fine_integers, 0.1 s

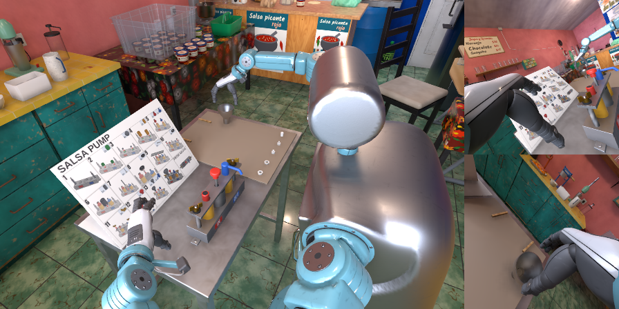R 606 -518 125, 0 0 -100, 100 5 0, 85, tips 15 -3 124, 22 96 126, 4 97 125. L 488 193 176, 15 -62 -77, -64 53 -56, 96, tips 15 12 123, 21 -106 124, 4 -106 125. Base. Camera 153 509 730, 30 -71 -63, -93 -36 -3
60642,-51758,12493,21590,22780,31,8457,1511,-308,12442,2158,9622,12580,407,9675,12545,48757,19350,17569,10604,-26615,10314,9600,1518,1199,12310,2118,-10566,12424,410,-10620,12530,0,0,0

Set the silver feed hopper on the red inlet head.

60696,-51665,10950,21592,22785,18,8439,1495,-324,12442,2153,9568,12572,411,9695,12545,48758,19343,17569,10603,-26613,10314,9600,1518,1199,12310,2118,-10565,12424,410,-10619,12530,-1,-9,0
